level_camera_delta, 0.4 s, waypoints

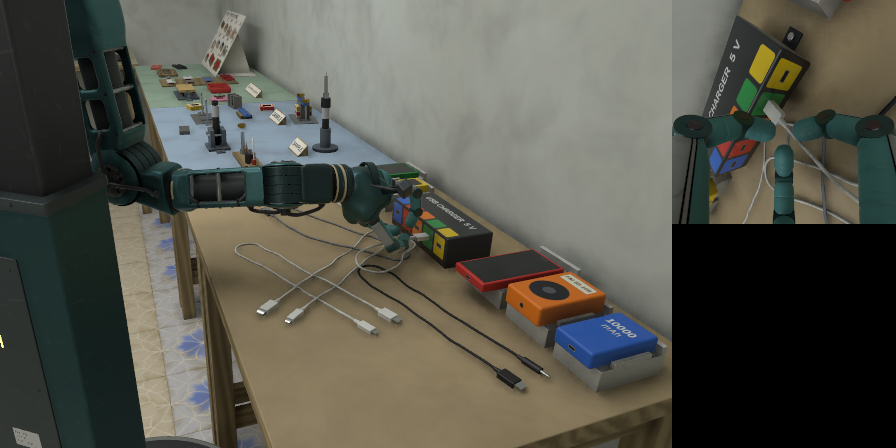R 129 401 861, 66 70 26, -66 71 -25, 19, tips 0 -18 136, 16 9 136, -16 9 136. Base. Camera 1296, 1 41 91, 100 -2 0

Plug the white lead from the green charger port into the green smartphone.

R466467506504484491499t500500500i499500500m501500500 B500500500
